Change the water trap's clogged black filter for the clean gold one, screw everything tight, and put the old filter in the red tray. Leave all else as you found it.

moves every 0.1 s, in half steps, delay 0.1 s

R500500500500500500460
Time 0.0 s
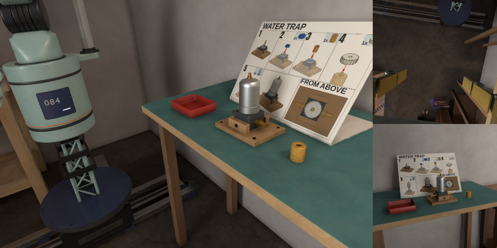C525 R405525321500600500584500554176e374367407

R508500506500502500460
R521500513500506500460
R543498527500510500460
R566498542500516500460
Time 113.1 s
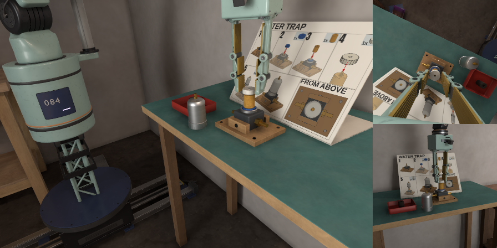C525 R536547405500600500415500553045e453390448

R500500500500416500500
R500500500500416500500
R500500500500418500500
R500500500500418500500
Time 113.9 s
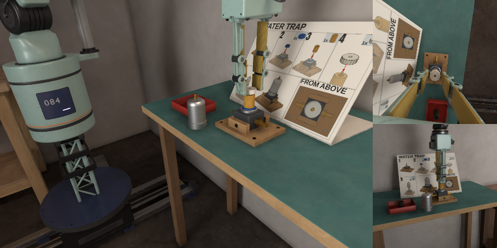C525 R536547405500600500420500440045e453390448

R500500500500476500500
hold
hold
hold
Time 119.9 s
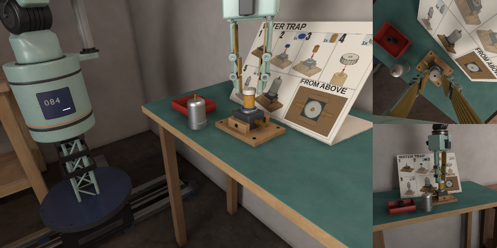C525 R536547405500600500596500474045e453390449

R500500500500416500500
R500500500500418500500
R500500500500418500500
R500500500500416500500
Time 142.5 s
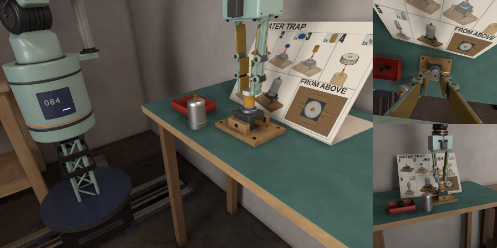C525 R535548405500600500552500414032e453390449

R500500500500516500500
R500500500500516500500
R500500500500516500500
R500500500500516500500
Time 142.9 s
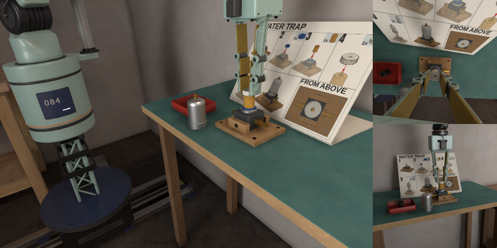C525 R535548405500600500543500410032e453390449

R500500500500516500500
R500500500500516500500
R500500500500516500500
R500500500500516500500
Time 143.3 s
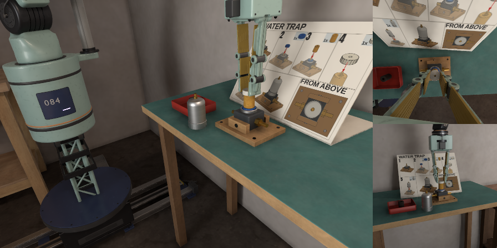C525 R535548405500600500534500406033e453390449

R500500500500498500500
hold
hold
hold
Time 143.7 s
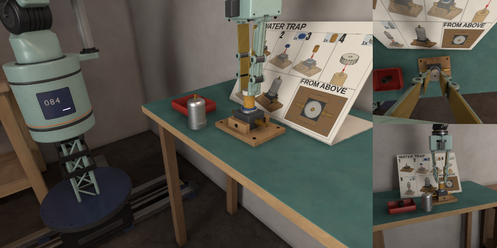C525 R535548405500600500533500406032e453390448

hold
R500500500500496500540
R500500500500496500540
R500500500500498500540
R500500500500498500540
R500500500500498500536
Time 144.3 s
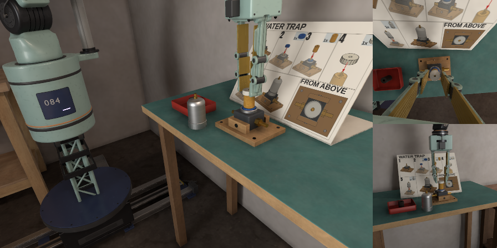C525 R535548405500600500534500406059e453390448

hold
hold
hold
R500496500
R500482500
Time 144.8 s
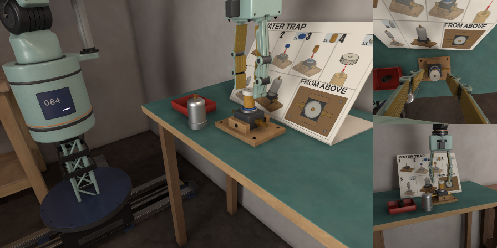C525 R535548405500600500534500406080e453390448

R496464501500498500500
R486448505500488500500
R473444510500474500500
R462444512500454500500
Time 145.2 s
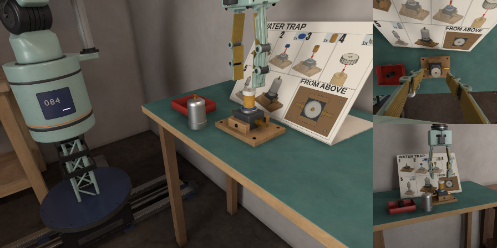C525 R533538406500600499543499410080e448383451

R452450513501440501500
R450456515501428501500
R450460515501422501500
R450462518501420504500
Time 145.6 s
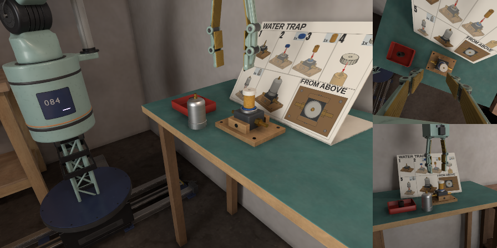C525 R523528409502600499581498442080e439372455

R450464518501418504500
R450468518501418504500
R446472516500418503500
R446484516500420503500
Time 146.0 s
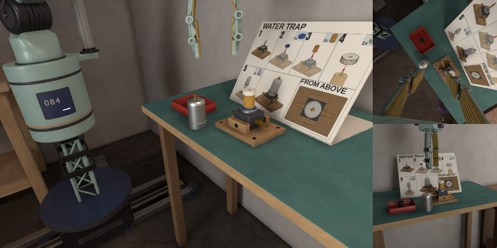C525 R512522413501600499600499499080e430364458

R449504516501420504500
R453524515501420504500
R463542514501418504500
R472552511500418503500
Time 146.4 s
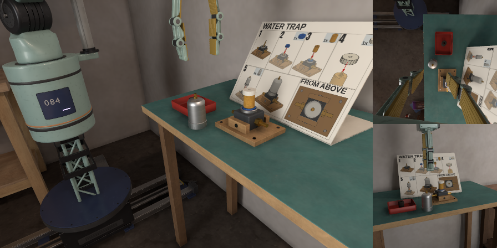C525 R502525416501600500583500555080e426361459

R483564505501422501500
R487568504501426501500
R493566501500438500500
R496560501500454500500
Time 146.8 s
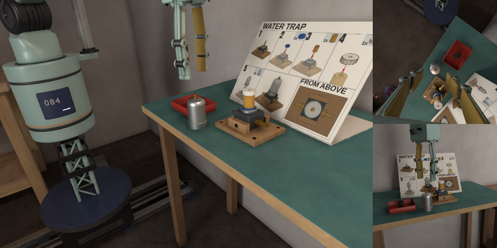C525 R499539417500600500543500590080e431366456

R497544500500474500500
R500530500
R500516500499498499500
hold
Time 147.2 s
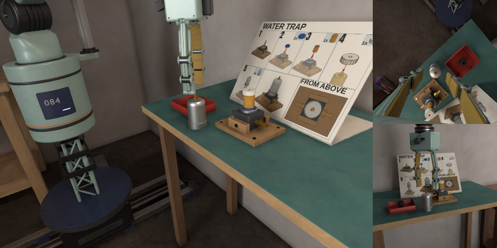C525 R499546417500600500532500595080e435370454

hold
R500502500500500500495
R499516501
R500530503
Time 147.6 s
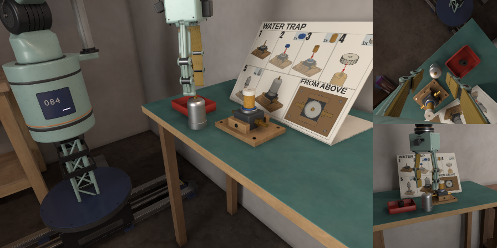C525 R499548417500600500532500595079e435370453

R500548503
R500558500
R500562500
R500554500
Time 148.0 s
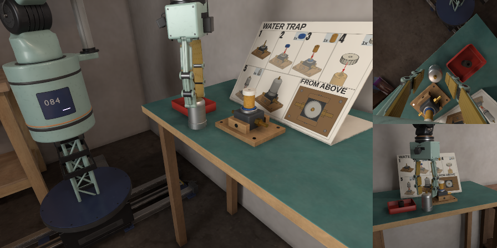C525 R499559417500600501532500595075e441377450

R500540500
R500528500
R500512500
hold
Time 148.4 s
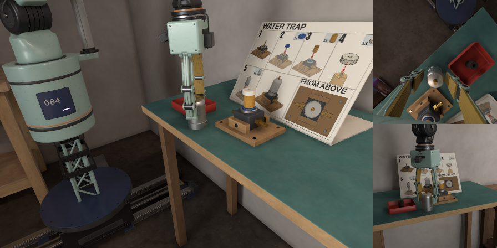C525 R499565417500600500532500595075e444381448

hold
R500500500500500500460
R500502500500500500460
R500500500500500500460
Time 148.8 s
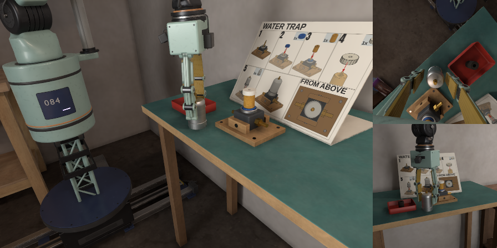C525 R499565417500600500532500595075e444381448

hold
R500500500500500500460
R500500500500500500460
R500498500500500500490
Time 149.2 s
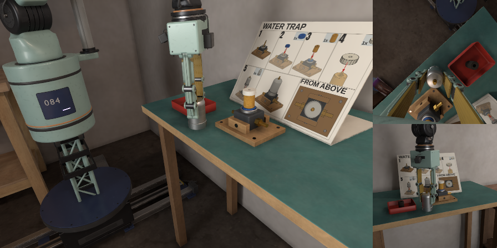C525 R499565417500600500532500595053e444381448

R500486500500500500490
R500470500500498500490
R501448499500490500500
R504434499500480500500
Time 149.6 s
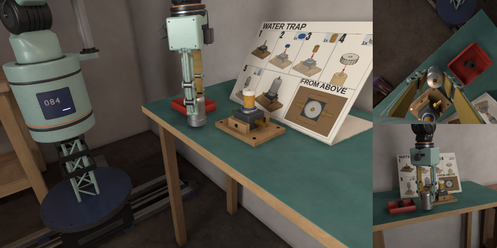C525 R499560417500600500529500596053e441377450

R506426497501466501500
R509428497501452501500
R511430497500436503500
R516432496500424500500
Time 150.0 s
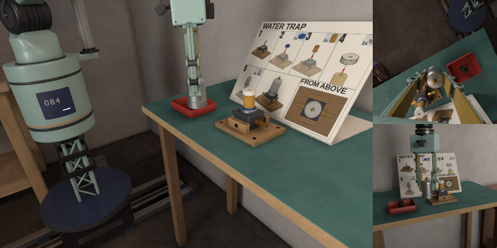C525 R500544417500600500495500600053e435369454

R521434493500418500500
R526438492500418500500
R533442491500418500500
R538448488500418500500
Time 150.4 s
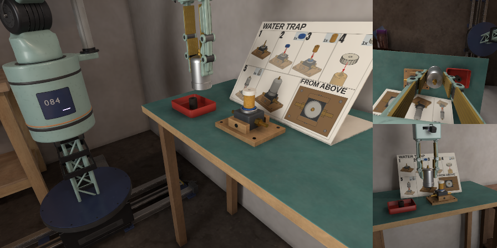C525 R506531415500600500439500579053e431365457

R544454485500416500500
R551460484500416500500
R557468481500418500500
R561476480500418500500
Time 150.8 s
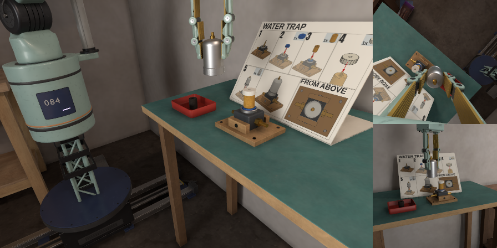C525 R516522412499600500404499529053e434367457

R561488480499418499500
R564496480500416497500
R561512480500418497500
R557528481500420497500
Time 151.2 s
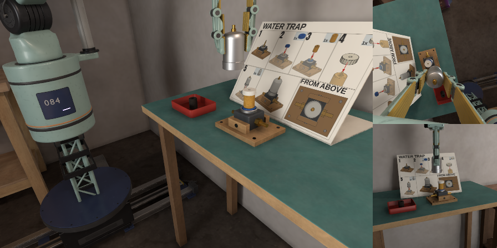C525 R529521408498600501405498469053e442375454

R544544485499430496500
R527550490499442496500
R511546497499458496500
R504534499499472496500
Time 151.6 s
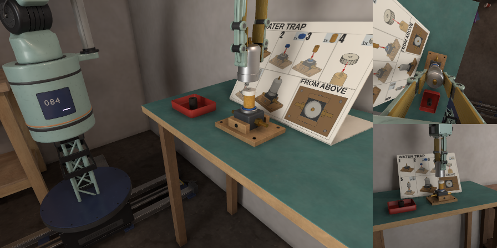C525 R536531405499600500427499432053e448383451

R500518500500486497500
hold
R499502501500500500500
hold
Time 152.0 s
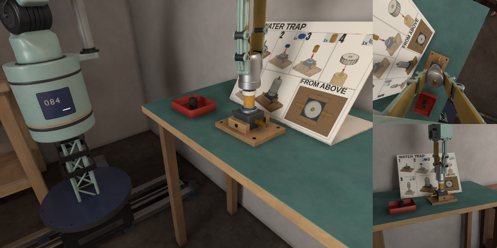C525 R536533405500600500432500427053e449383451

R500500500
R501506499
R501518499
R501532499
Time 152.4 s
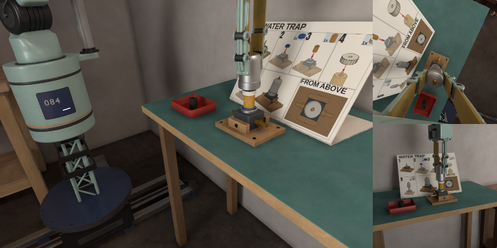C525 R536535405500600500432500427053e449384451

R499540499
R499542499499500499500
R500542500
R500538500
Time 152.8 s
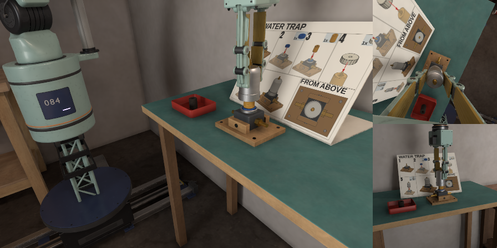C525 R536544405500600500432500427053e452388449

R500530500
R500520500
R500512500
R500508500
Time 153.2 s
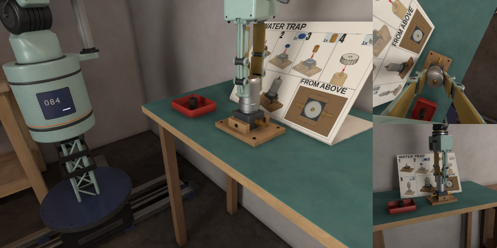C525 R536549405500600500432500427053e454391448

hold
hold
R501502501500510500500
R501502501500522500500
R501504501500542500500
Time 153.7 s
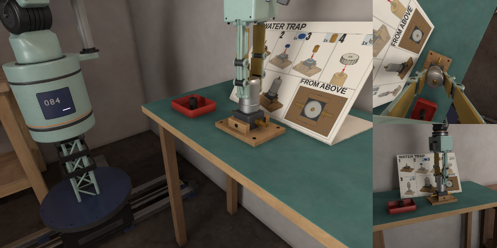C525 R536549405500600500428500430053e454391448

R501504501500562500500
R501504501500576500500
R501504501500582500500
R501504501500584500500
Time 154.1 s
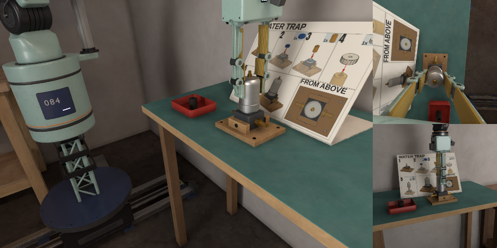C525 R536549405500600500405500470053e454391448

R501504501500584500500
R501504501500584500500
R501504501500584500500
R501504501500584500500
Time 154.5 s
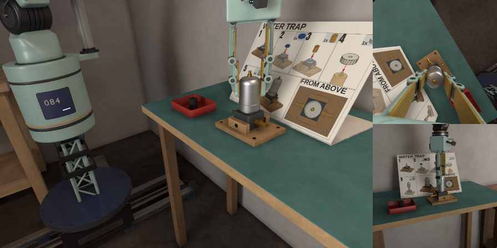C525 R535549405500600500405500530053e454391448

R501504501500584500500
R501504501500586500500
R501504501499584499500
R501504501499584499500
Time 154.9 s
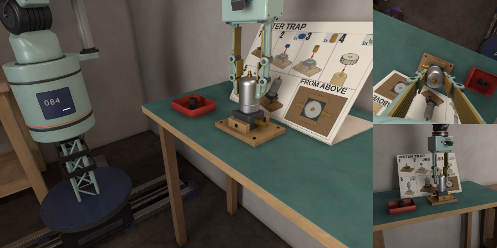C525 R535549405499600500440500580053e454391448

R501504501500584497500
R501504501500584497500
R501504501500586500500
R501504501500586500500
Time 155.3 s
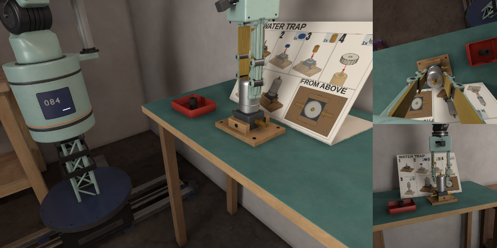C525 R535549405501600500496500600053e454391448

R501504501500584500500
R501504501499584499500
R501504501500584500500
R501504501500584500500
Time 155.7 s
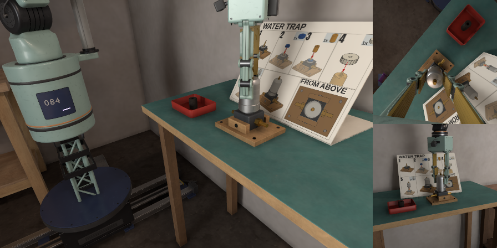C525 R535549405500600500555500584053e454391448

R501504501500584500500
R501504501500584500500
R501504501500584500500
R501504501500584500500
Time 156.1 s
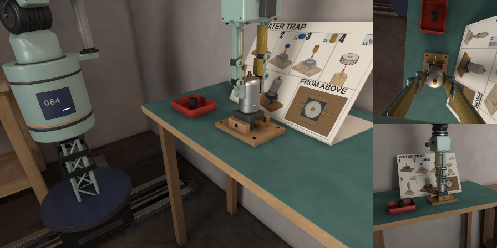C525 R535549405500600500593500537053e454391448

R501504501501584499500
R501504501501584499500
R500504500500584500500
R500504500500584500500
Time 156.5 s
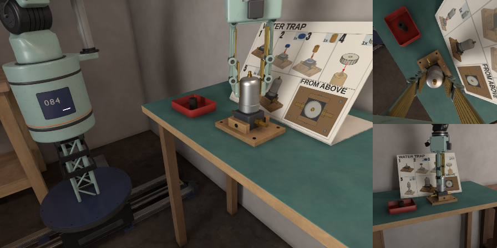C525 R536549405500600500597500476053e454391448

R501504501500584500500
R501504501499586499500
R500504500499586499500
R500504500500584497500
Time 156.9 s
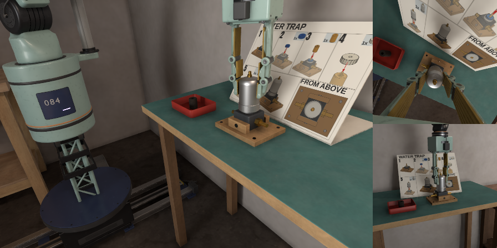C525 R536549405499600500565500424053e454391448

R500504500500584497500
R500506500500584500500
R501506501500580500500
R501506501500568500500
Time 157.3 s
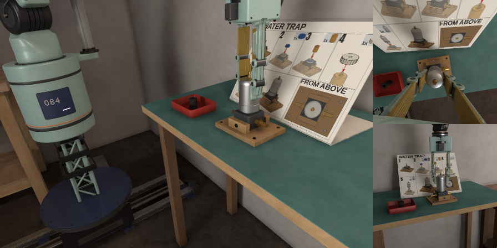C525 R536549405500600500510500401053e454391448

R500504500500550500500
R500504500500526500500
hold
hold
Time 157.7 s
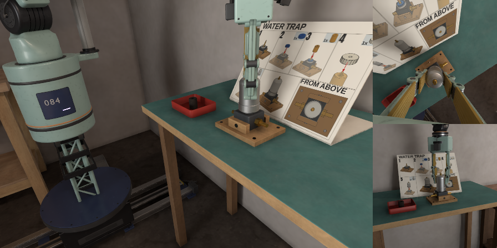C525 R536549405500600500481500402053e454391448

R500500500
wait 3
R500502500500490500510
R501504501500478500509
R499506501500456500500
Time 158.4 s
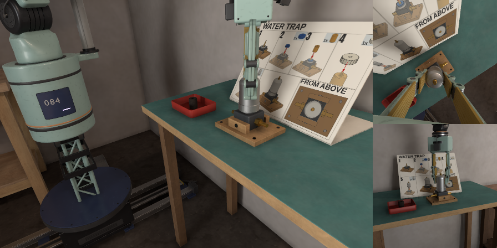C525 R536549405500600500485500401053e454391448

R499506501500438500500
R500500500500426500500
R501498499500420500500
R500500500500416500500
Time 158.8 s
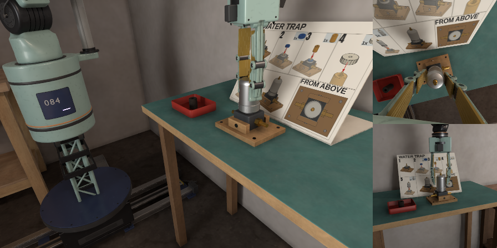C525 R536550405500600500531500405062e454391448

R500500500500416500500
R500500500500416500500
R500500500500418500500
R500500500500418500500
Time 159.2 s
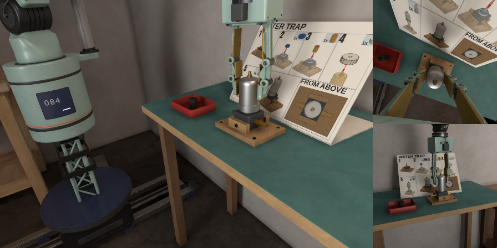C525 R536550405500600500581500441062e454391448

R500498500500416500500
R500500500500416500500
R500500500500418500500
R500500500500418500500
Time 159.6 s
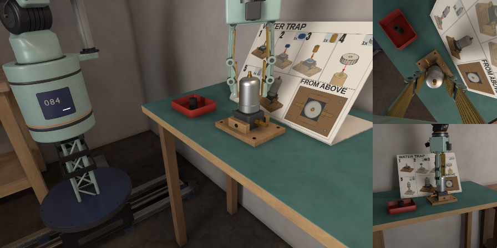C525 R536550405500600500600500498062e454391448

R500500500500416500500
R500500500500416500500
R500500500500418500500
R500500500499418501500
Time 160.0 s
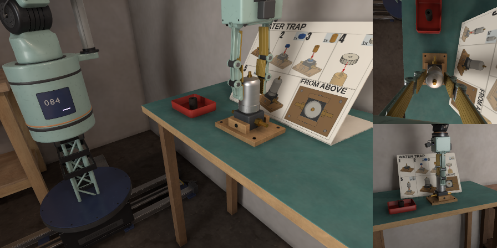C525 R536550405500600500583500556062e454391448

R500500500499416501500
R500500500500416500500
R500500500500418500500
R500500500500418500500
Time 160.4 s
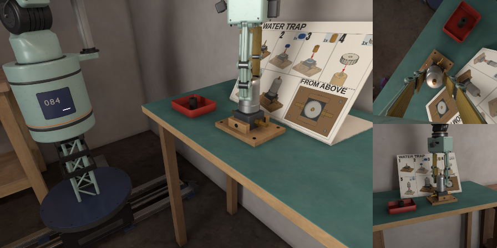C525 R536550405500600500535500594062e454391448

R500500500500418500500
R500500500500418500500
R500500500500416500500
R500500500500416500500
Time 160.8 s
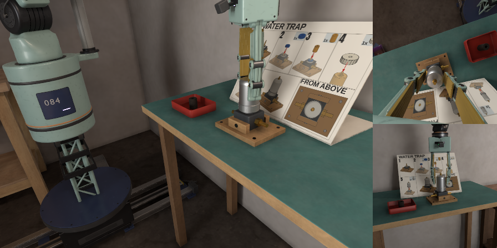C525 R536550405500600500475500597062e454391448

R500500500500416500500
R500498500500418500500
R500500500500418500500
R500500500500418500500
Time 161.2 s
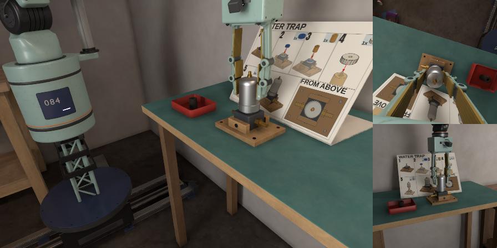C525 R536550405500600500424500565062e454391448

R500500500500418500500
R500500500500416500500
R500500500500416500500
R500500500500418500500
